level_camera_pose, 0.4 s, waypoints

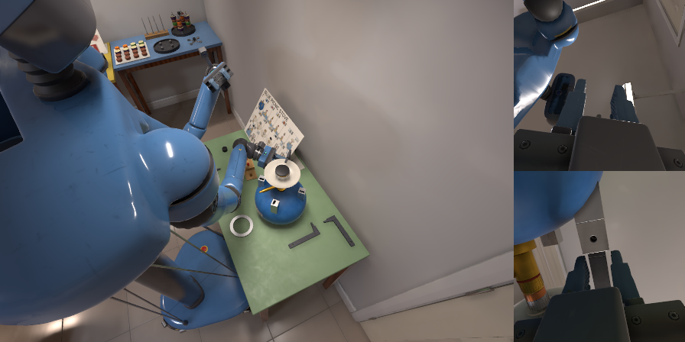R 99 827 634, 91 19 -38, 38 0 92, 30. L -127 407 646, 23 -44 -87, 78 -45 44, 33. Base. Camera 1046, -3 80 59, 100 4 0
R525707409591519462538500592030 L468602411523456413578455544033 B500500500

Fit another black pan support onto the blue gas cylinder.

R519704413590520463539496592030
